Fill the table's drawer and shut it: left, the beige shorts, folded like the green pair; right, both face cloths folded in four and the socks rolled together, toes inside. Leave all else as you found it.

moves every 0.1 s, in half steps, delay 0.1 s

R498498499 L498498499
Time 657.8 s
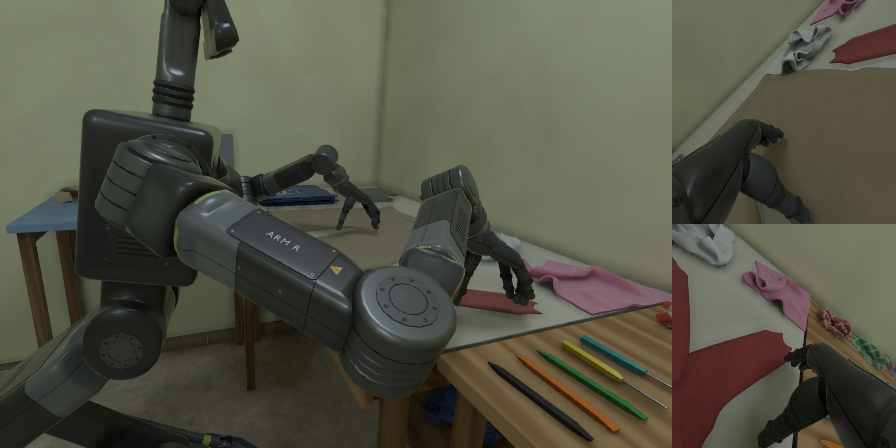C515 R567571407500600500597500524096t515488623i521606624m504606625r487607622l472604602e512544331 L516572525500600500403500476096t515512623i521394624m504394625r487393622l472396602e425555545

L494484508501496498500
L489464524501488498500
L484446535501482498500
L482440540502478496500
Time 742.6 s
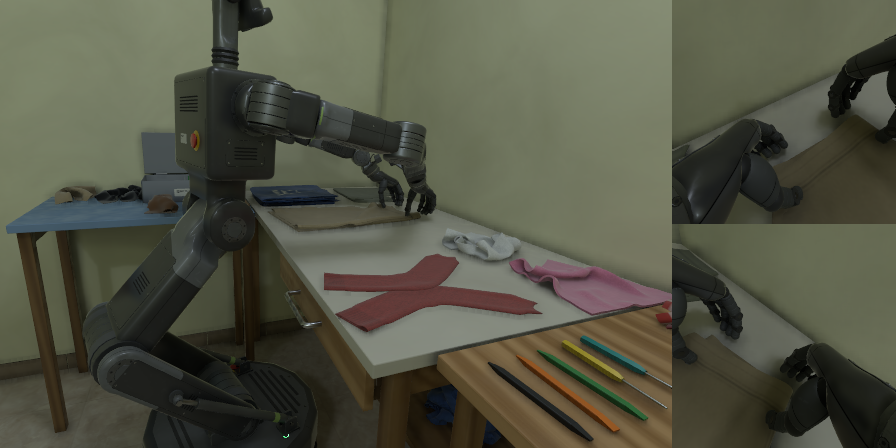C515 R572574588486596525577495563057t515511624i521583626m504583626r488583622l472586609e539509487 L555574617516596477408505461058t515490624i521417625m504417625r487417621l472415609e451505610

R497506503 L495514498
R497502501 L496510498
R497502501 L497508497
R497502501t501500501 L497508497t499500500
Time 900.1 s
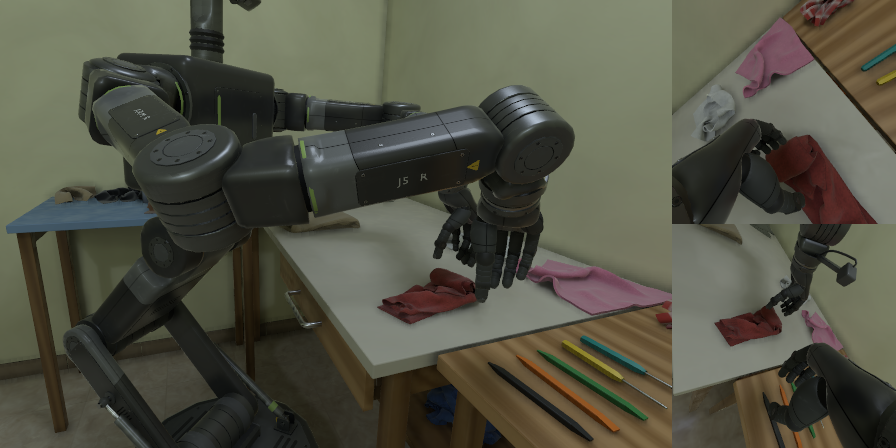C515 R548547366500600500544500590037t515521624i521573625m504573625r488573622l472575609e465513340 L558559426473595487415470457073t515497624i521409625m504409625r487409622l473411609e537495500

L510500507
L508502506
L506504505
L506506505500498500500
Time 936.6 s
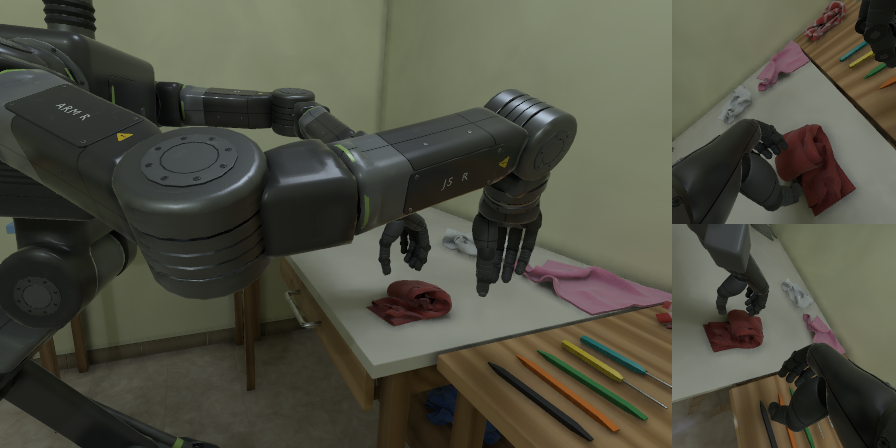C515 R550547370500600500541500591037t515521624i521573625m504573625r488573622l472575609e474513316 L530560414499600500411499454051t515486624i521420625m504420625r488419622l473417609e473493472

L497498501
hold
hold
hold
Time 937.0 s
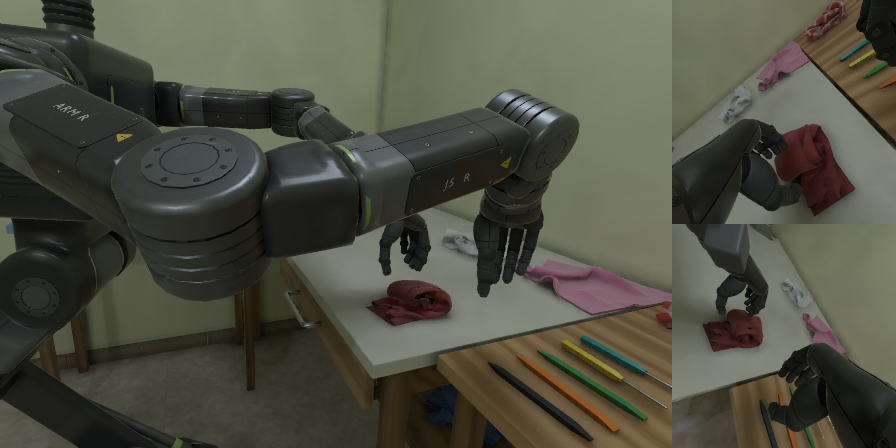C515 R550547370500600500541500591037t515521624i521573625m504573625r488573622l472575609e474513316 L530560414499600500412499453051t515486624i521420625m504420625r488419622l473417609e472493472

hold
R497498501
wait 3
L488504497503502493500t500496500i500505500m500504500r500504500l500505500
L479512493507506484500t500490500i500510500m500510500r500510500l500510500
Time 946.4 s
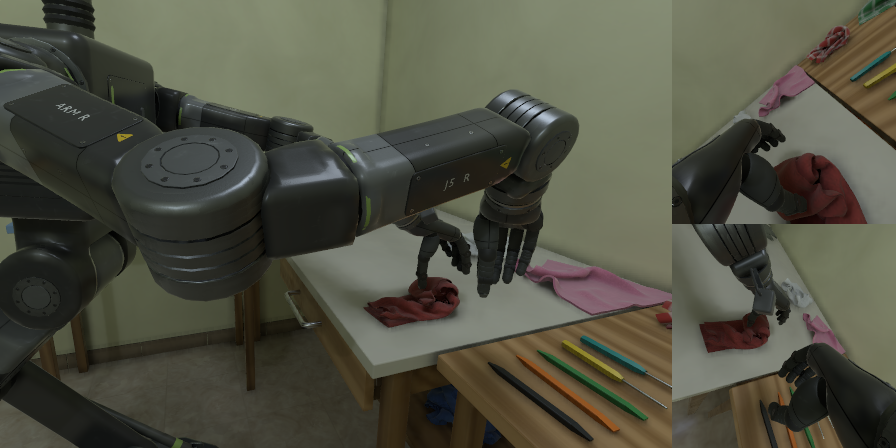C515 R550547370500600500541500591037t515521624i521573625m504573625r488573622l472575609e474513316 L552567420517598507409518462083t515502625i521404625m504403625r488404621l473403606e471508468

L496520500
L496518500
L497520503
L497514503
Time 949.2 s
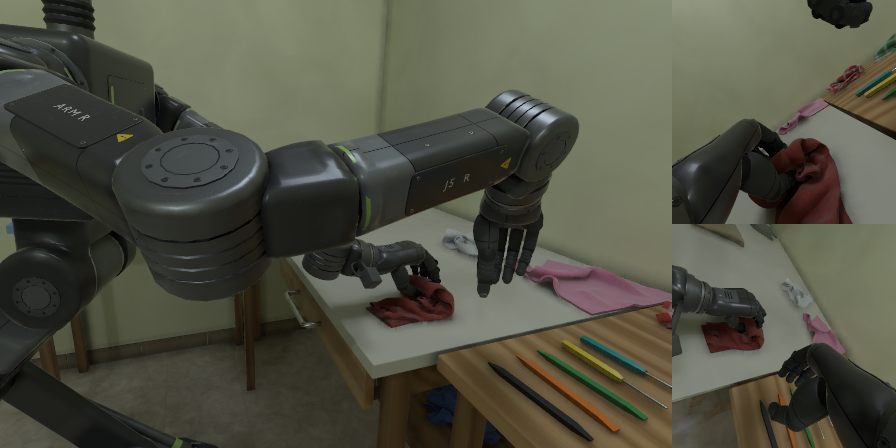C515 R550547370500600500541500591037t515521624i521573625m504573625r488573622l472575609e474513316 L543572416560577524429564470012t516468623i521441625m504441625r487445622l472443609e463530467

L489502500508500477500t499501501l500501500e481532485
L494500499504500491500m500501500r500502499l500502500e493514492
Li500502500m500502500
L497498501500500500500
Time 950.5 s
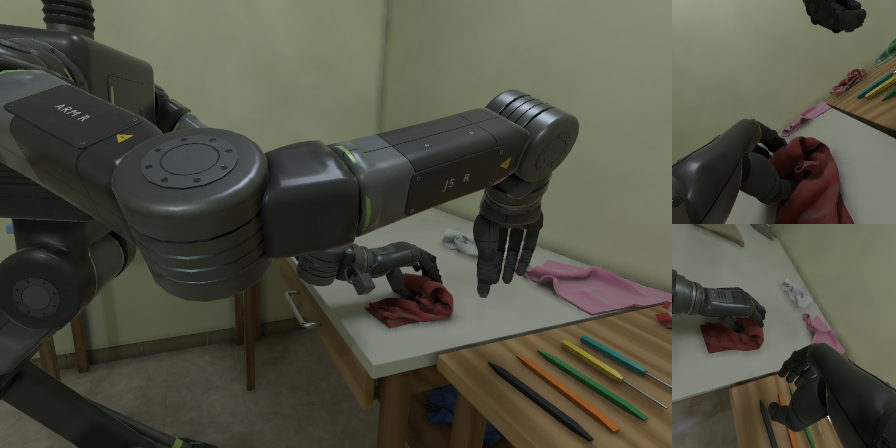C515 R550547370500600500541500591037t515521624i521573625m504573625r488573622l472575609e474513316 L542572416559577524429563470053t515487627i521418629m504418628r486419626l469420612e460535466

L494496499489500530500t500523496m500486498r501488497l503489496
L494500499489500524500t501519496m500493499r500495498l501494497
L494500499491500520500t501514496r500497499e505488502
L493498501493500516500
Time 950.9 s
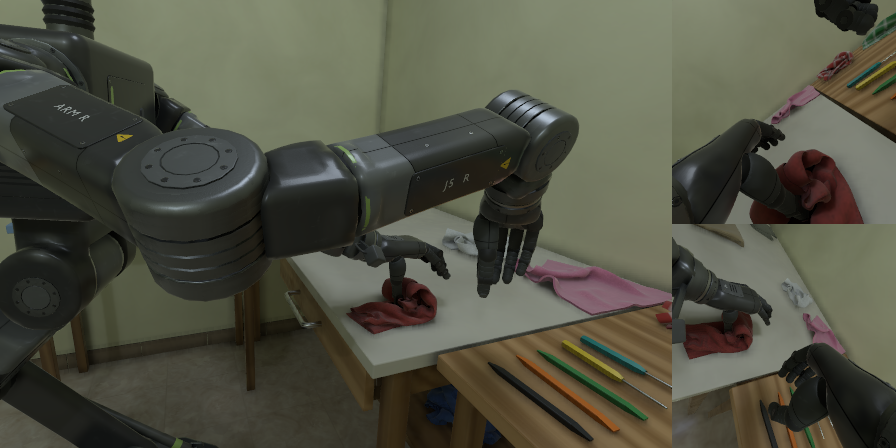C515 R550547370500600500541500591037t515521624i521573625m504573625r488573622l472575609e474513316 L540571415542589517418545466096t515511623i521400626m504400626r487400622l472402606e461533468

L493496501493500515500t500503499
L493496501494500513500t500495502
L494496499497500512500t500492503
L494496499498500510500t500492503
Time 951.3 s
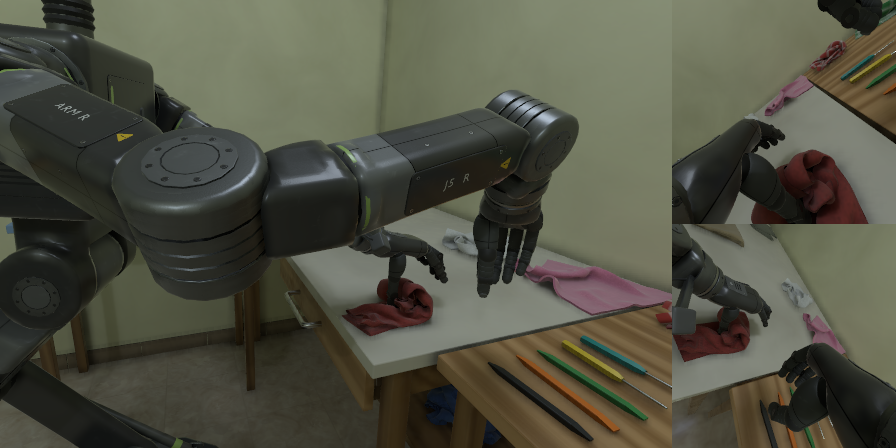C515 R550547370500600500541500591037t515521624i521573625m504573625r488573622l472575609e474513316 L539571415532594513413535464096t515514623i521400626m504400626r488399622l472402605e462532469

L494496499496500509500
L493496501497498507500
L493498501497498507500
L492498499498500505500
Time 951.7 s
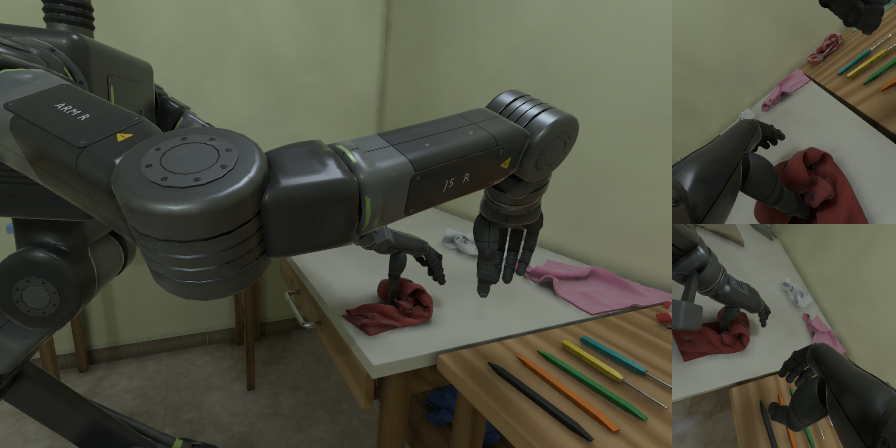C515 R550547370500600500541500591037t515521624i521573625m504573625r488573622l472575609e474513316 L537571414526596511412528463093t515507624i521400626m504400626r488399622l472401605e462531469

L492498499498500505500
L492498499498500505500
L494498499498500505500
L494498499
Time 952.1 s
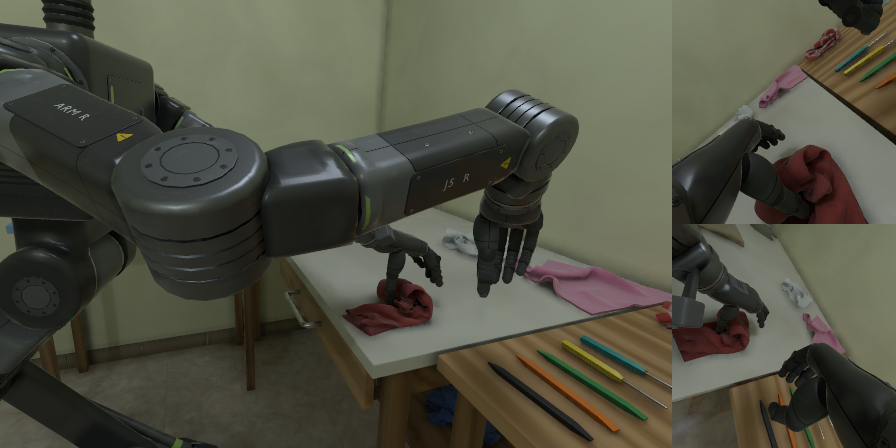C515 R550547370500600500541500591037t515521624i521573625m504573625r488573622l472575609e474513316 L536571414522597509411524462093t515507624i521400626m504400626r488399622l472401605e462531468

L492498499500500500500
L490500498
L492500499502500496500
L491500500
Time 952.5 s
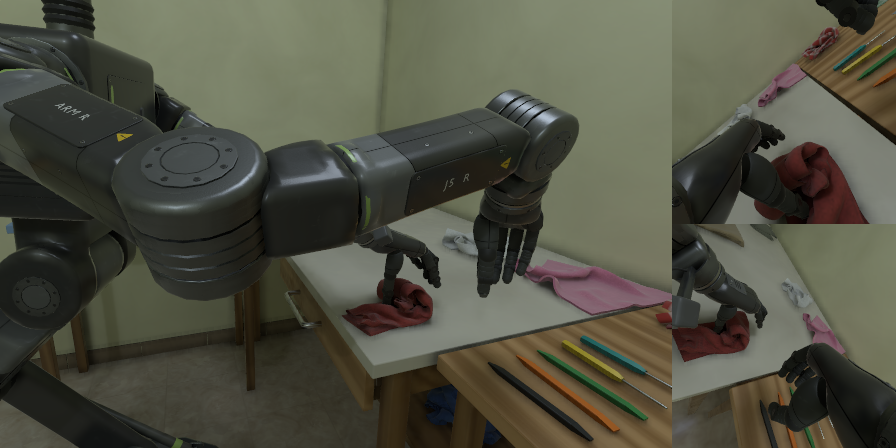C515 R550547370500600500541500591037t515521624i521573625m504573625r488573622l472575609e474513316 L535572413521597509410523462093t515507624i521400626m504400626r488399622l472401605e462531468

L492500499
L492500499499500497500
L492500499
L491502500501500498500
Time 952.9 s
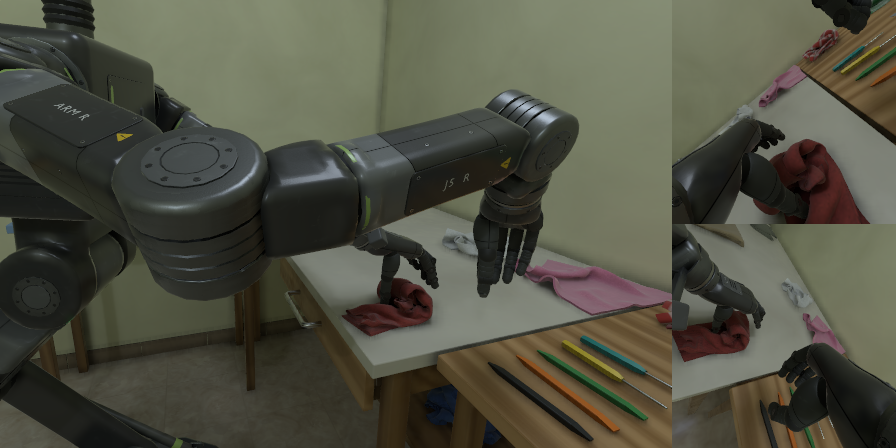C515 R550547370500600500541500591037t515521624i521573625m504573625r488573622l472575609e474513316 L534572412523597510411525462093t515507624i521400626m504400626r488399622l472401605e461532468

hold
L494500499502500496500
L496500500502500495500
hold
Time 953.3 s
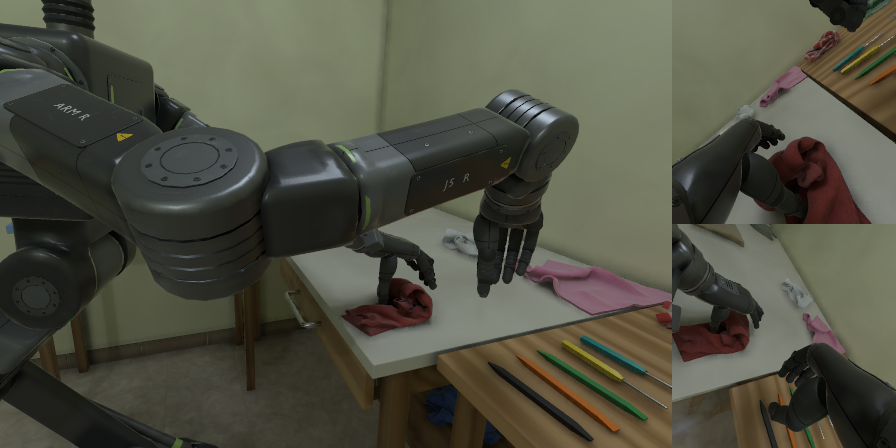C515 R550547370500600500541500591037t515521624i521573625m504573625r488573622l472575609e474513316 L533573412525596511411527463092t515507625i521400626m504400626r488399622l472401605e461533468

L497500501501500498500
hold
hold
hold
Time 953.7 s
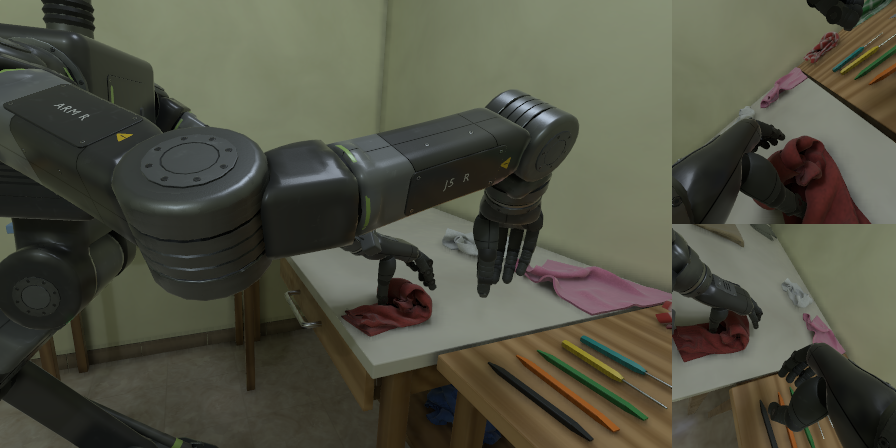C515 R550547370500600500541500591037t515521624i521573625m504573625r488573622l472575609e474513316 L533573412526596511412529463092t515507625i521400626m504400626r488399622l472401605e461533468

Lt499500500
L499496502
hold
L498496504
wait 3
L499492502495496506500t500505498i500494498m500494499r500494500l500494497
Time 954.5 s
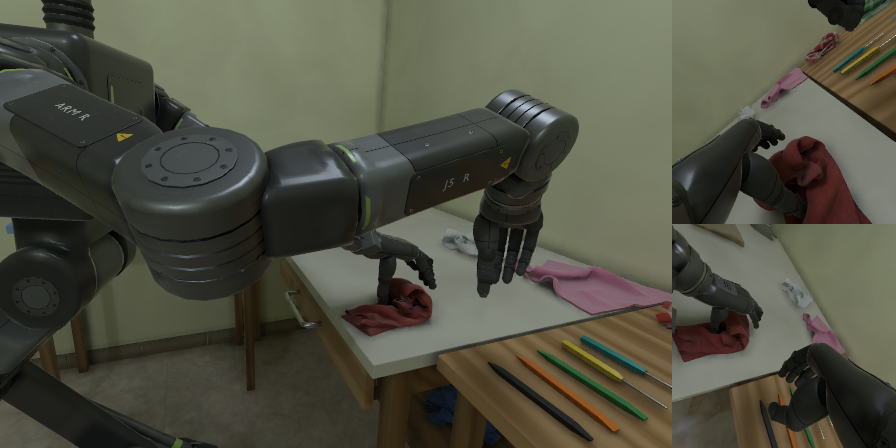C515 R550547370500600500541500591037t515521624i521573625m504573625r488573622l472575609e474513316 L533573412526596511412529463092t515507625i521400626m504400626r488399622l472401605e461533468

L501486503491490516500e515476491
L502484501488488521500i500496499m500495500e523462488
L502486501490488522500e521460488
L500490500490488522500e517464486
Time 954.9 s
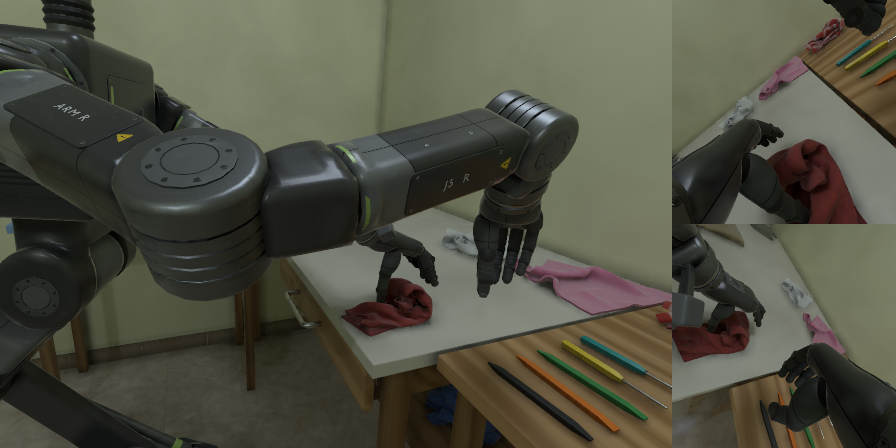C515 R550547370500600500541500591037t515521624i521573625m504573625r488573622l472575609e474513316 L533571412515599507412516456096t515512623i521394624m504393625r487393622l472396603e463529468

L497492501489488519500e517466488
L493496497494492508500e510476492
L488498492502496496500e505486494
L484502491507500490500e503494493
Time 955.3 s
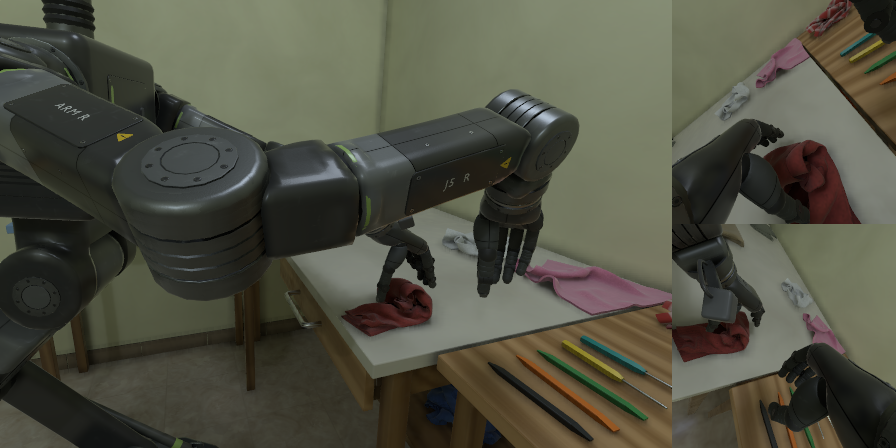C515 R550547370500600500541500591037t515521624i521573625m504573625r488573622l472575609e474513316 L532571411505600502414506449096t515512623i521394624m504393625r487393622l472396603e466523466

L486504492507500490500e502494495
L489508495505500489500e502494495
L494510499504500491500e501496494
L497510501506500492500e499500493
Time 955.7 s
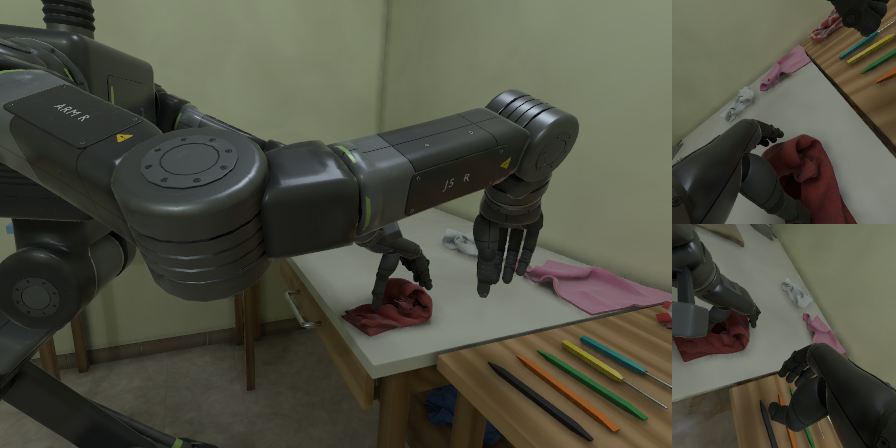C515 R550547370500600500541500591037t515521624i521573625m504573625r488573622l472575609e474513316 L530572410513599507415515449096t515512623i521394624m504393625r487393622l472396603e467522465

L497508501506500492500
hold
L497500501
hold
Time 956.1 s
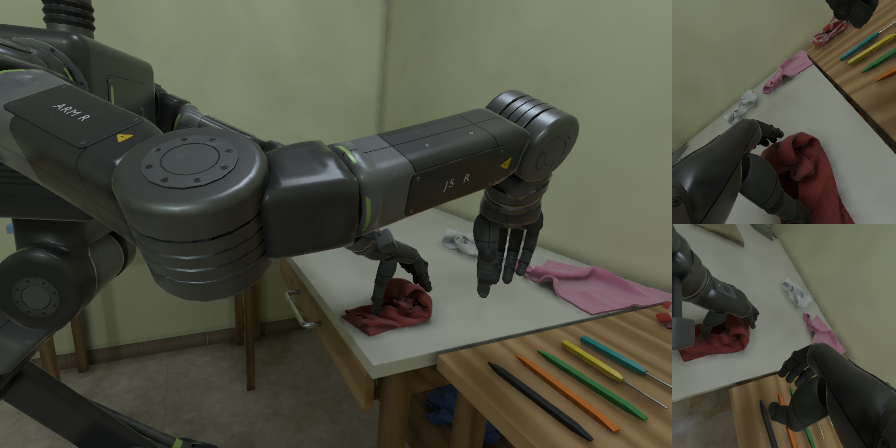C515 R550547370500600500541500591037t515521624i521573625m504573625r488573622l472575609e474513316 L530574410517598510416520450096t515512623i521394624m504393625r487393622l472396603e467522464

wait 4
L497496503502500496500t500491502i500502501m500503500r500503500l500502501
L498496504503500493500t500485502i500508501m500509500r500508500l500506503
L499496502504500491500t500483501i500511501m500512500r500512500l500510505
L501496503504500491500t500487500i500513500m500512500r500512500l500511504
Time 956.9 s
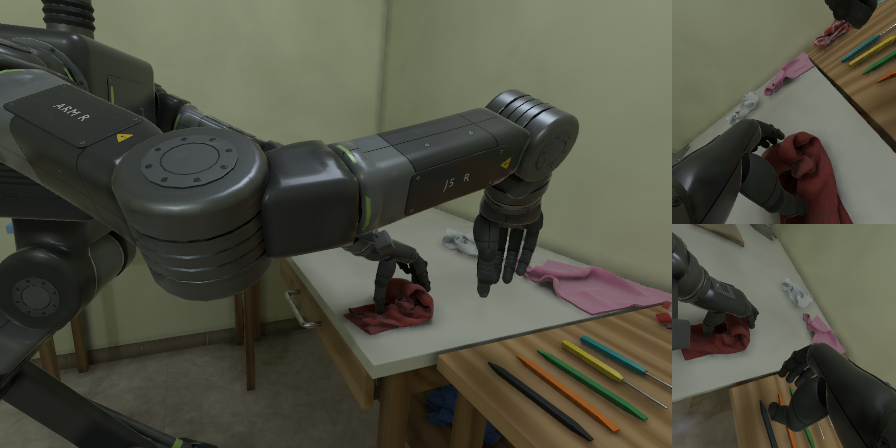C515 R550547370500600500541500591037t515521624i521573625m504573625r488573622l472575609e474513316 L531574410520597512416523450086t515501624i521401626m504399625r488399622l473403606e466522464

L501496503504500491500t500489500i500511500m500512500r500512500l500512502
L500496504506500492500t500492500i500512500m500512500r500512500l500511501
L501496503506500492500t500491500i500512500m500512500r500512500l500505500
L501496503504500491500i500511500m500512500r500511500l500505500
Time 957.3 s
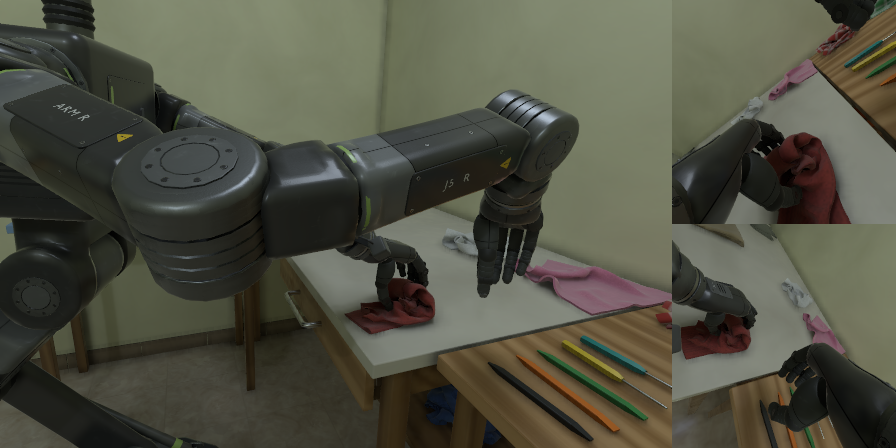C515 R550547370500600500541500591037t515521624i521573625m504573625r488573622l472575609e474513316 L531573411526595515418530451057t515488624i521416626m504415625r488415622l473418609e466523463

L501496503504500491500t500497500i500505500m500505500r500505500l500504500
L498496504504500491500t500497500i500503500m500504500r500503500
L501496503506500492500t501494499i500504499r500506500l500506500e494514493
L501498503507500490500t500499500i500501500r500502500l500501500
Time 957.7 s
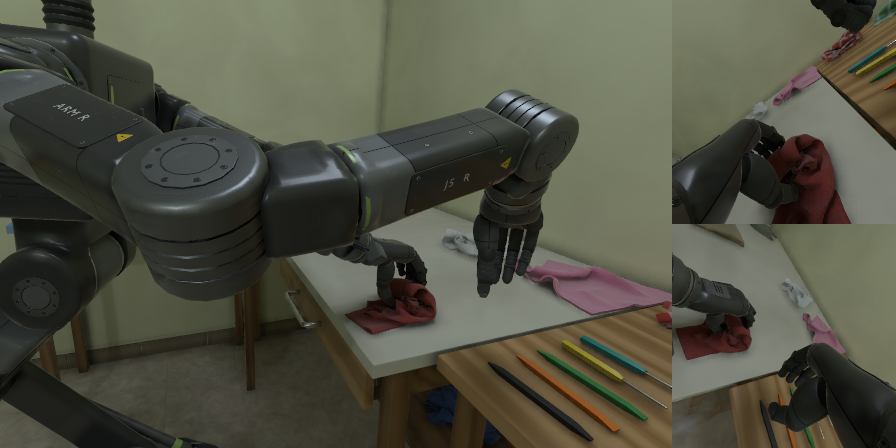C515 R550547370500600500541500591037t515521624i521573625m504573625r488573622l472575609e474513316 L532573411532593518420537452044t515483624i521424626m504424625r488423622l473422609e466523463

L499498502507500490500t500496500i500503500m500502500r500504500l500503500e491518491
L498496504506500487500t500501501i500499501m501500500r500498500l500498500
L500498504505500489500t500501500i500499500m500499500l500498500e490518493
L501500503505500489500m500499500
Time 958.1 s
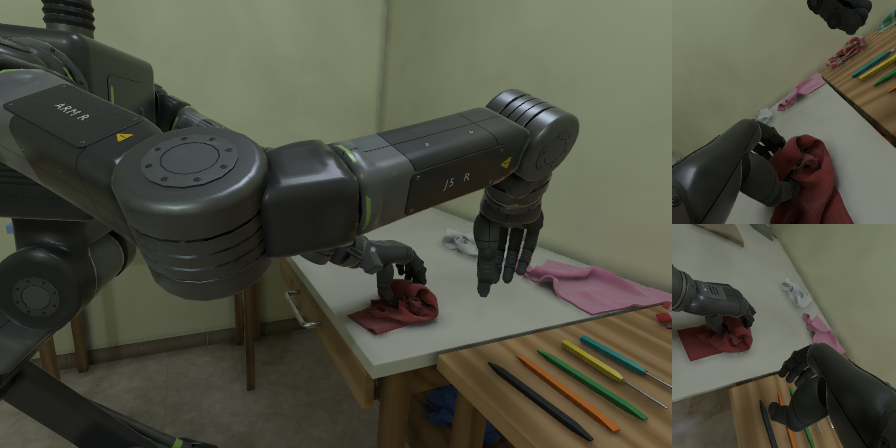C515 R550547370500600500541500591037t515521624i521573625m504573625r488573622l472575609e474513316 L533572411539589523423545454040t515480625i521426626m504425625r488426622l472424609e465526462

L501500503504500491500e491518491
L501498503507500490500e492516494
L500500504507500490500
L501500503508500488500e491516491
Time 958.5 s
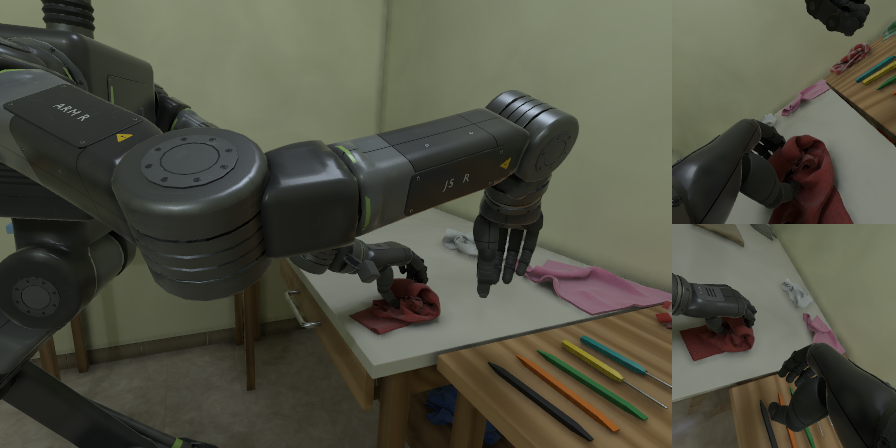C515 R550547370500600500541500591037t515521624i521573625m504573625r488573622l472575609e474513316 L534573412545586526426552456042t515482624i521425625m504425625r488425622l472422609e463530461

L501498503505500489500
L497500501504500491500e490516493
hold
hold
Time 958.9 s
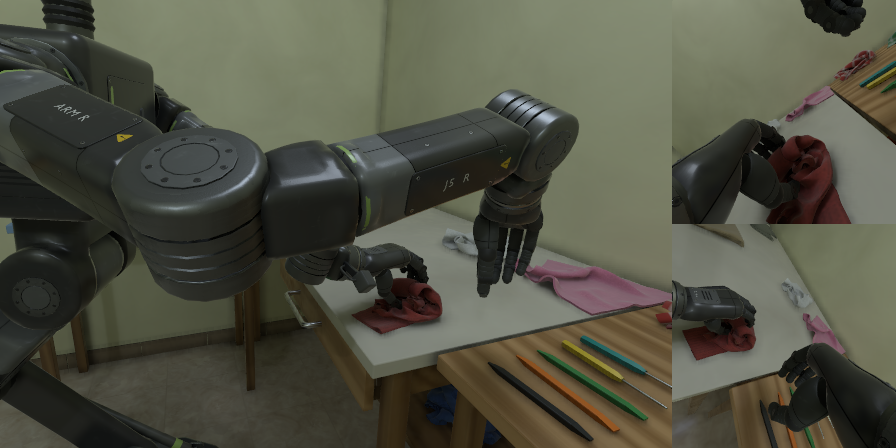C515 R550547370500600500541500591037t515521624i521573625m504573625r488573622l472575609e474513316 L534573412550581529430558459042t515481624i521425625m504425625r488425622l472422609e461532459

hold
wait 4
L497496501498500505500t500505501i500496500m500496500r500496500l500496500
L496496500494500513500t500512501i500491500m500491500r500490500l500492500
L494496499491500516500t501519500i500486500m500486500r500486500l500487499
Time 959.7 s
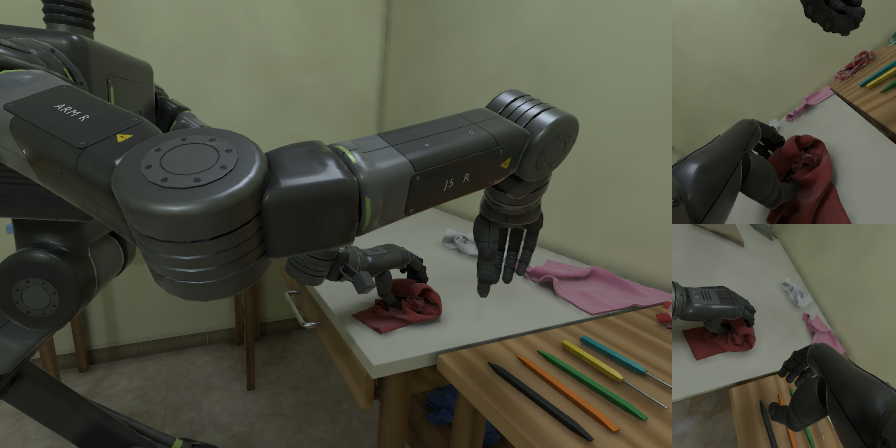C515 R550547370500600500541500591037t515521624i521573625m504573625r488573622l472575609e474513316 L534573412549582529429557458043t515482624i521424625m504424626r488424622l472421609e461533459

L492496499492500514500t501525498i500484500m500484500r500484500l500486497
L492498499492500512500t501526497i500488500m500488500r500488500l500490497
L492502499493500510500t500524496i500493500l500494498
L492506499496500509500t500519496
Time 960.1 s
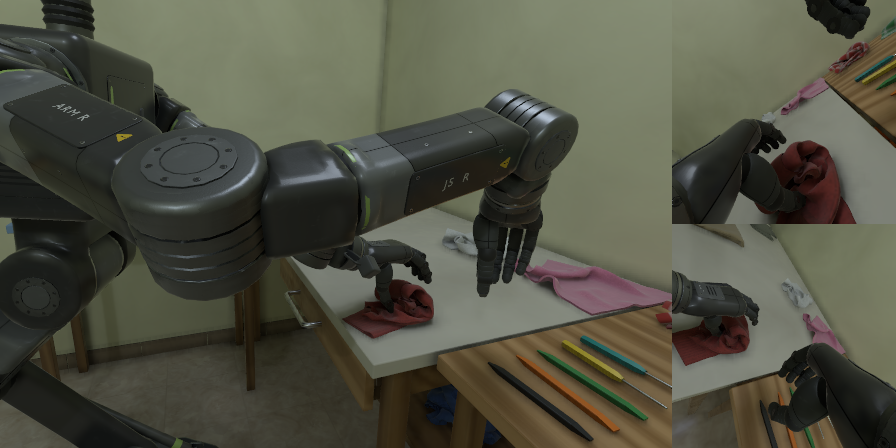C515 R550547370500600500541500591037t515521624i521573625m504573625r488573622l472575609e474513316 L533572411541588524424547455079t515499625i521406626m504406626r488405622l472405607e462532461

L492508499496500509500
L491508500497500507500m500499500
L491506500497500507500t501505498
L491504500498500505500t501502499
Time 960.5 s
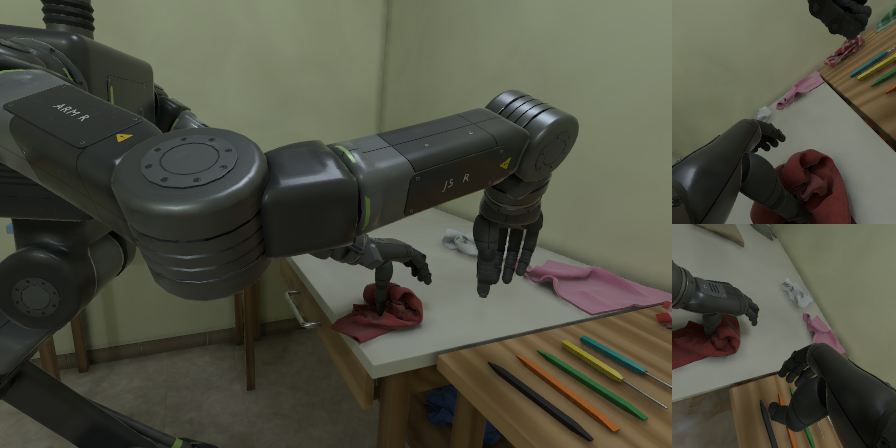C515 R550547370500600500541500591037t515521624i521573625m504573625r488573622l472575609e474513316 L532572410535591520421540453095t515513623i521403626m504404626r487403622l472402606e462532461

L492504499498500505500t500500499
L492502499498500505500t500498500e503494499
L492500499498500504500t500497500e505488498
L492498499498500504500t500497501e506486501
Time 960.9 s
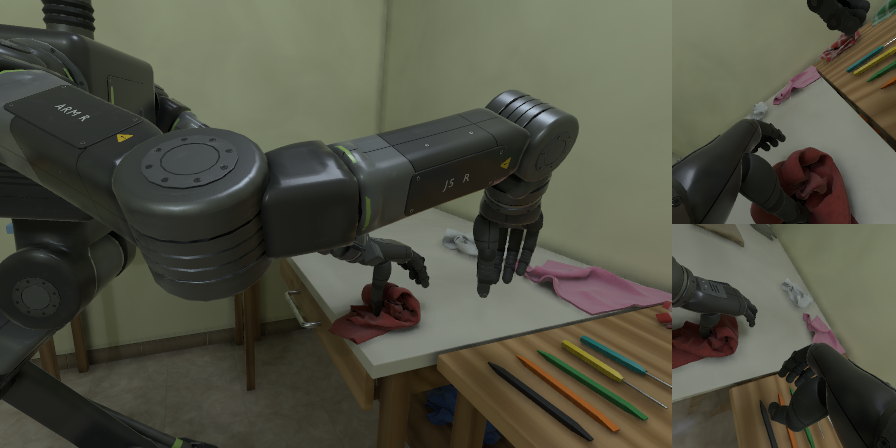C515 R550547370500600500541500591037t515521624i521573625m504573625r488573622l472575609e474513316 L530572410530594518419535452093t515511622i521403626m504403626r487403622l472402606e462532461

L492498499496500505500t500496501e506488501
L496492500494500508500t500496501e509484504
L499482502492500514500t500496501e513476506
L498472504491500516500e516468507
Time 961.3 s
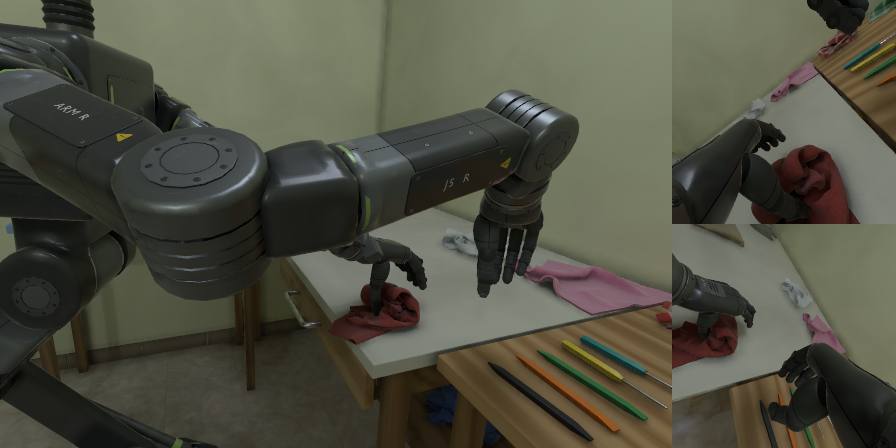C515 R550547370500600500541500591037t515521624i521573625m504573625r488573622l472575609e474513316 L529572409526595516418531451088t515506624i521403626m504403626r487403622l472402606e463529462

L495468502491500516500e517462510
L488466497491500516500e516460507
L484470493492500514500e514464502
L489480495e509476500
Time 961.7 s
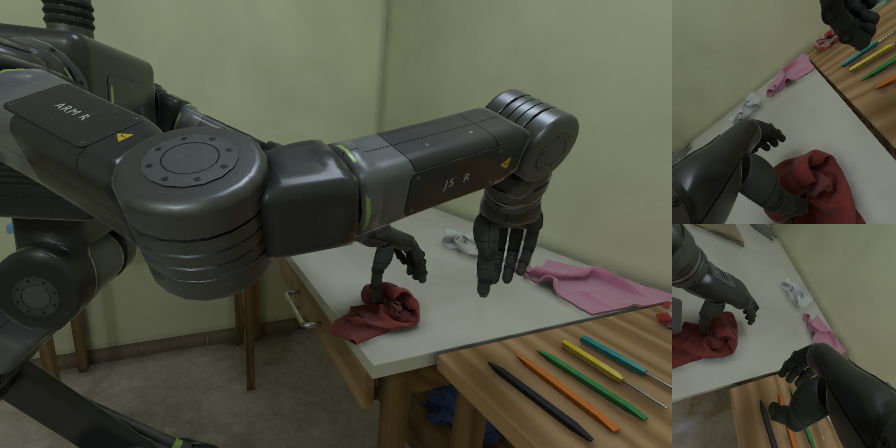C515 R550547370500600500541500591037t515521624i521573625m504573625r488573622l472575609e474513316 L528567409515598509415518450086t515504624i521403626m504403626r487403622l472402606e467522465

L494492499
hold
hold
L482498487499498502500t500497500i500502500m500502500r500502500l500502501e504492486
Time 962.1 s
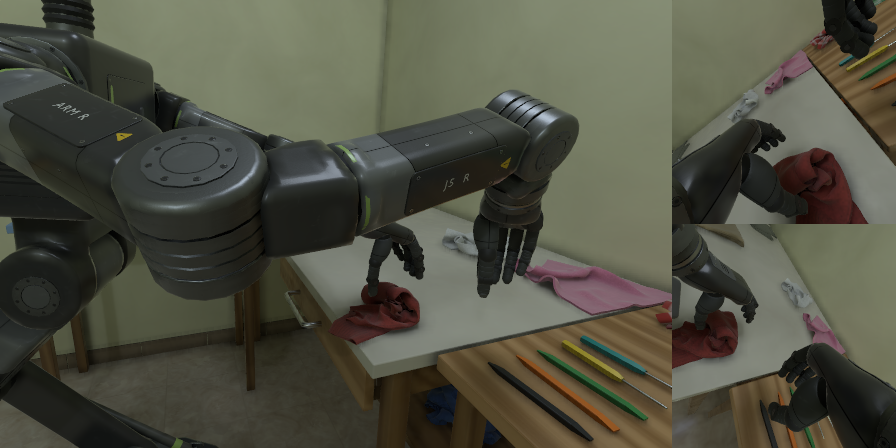C515 R550547370500600500541500591037t515521624i521573625m504573625r488573622l472575609e474513316 L526565408512599507415514449086t515504624i521403626m504403626r487403622l472402606e468519465

L464498473499494502500t500491500i500507500m500508500r500507500l500507503e504486476
L457496465499494502500t500488500i500511500m500511500r500511500l500511503e502490470
L458498468498494504500t499488500i500511500m500511500r500511500l500511502
L462500472498494504500t499489500i500511500m500512500r500511500l500511500
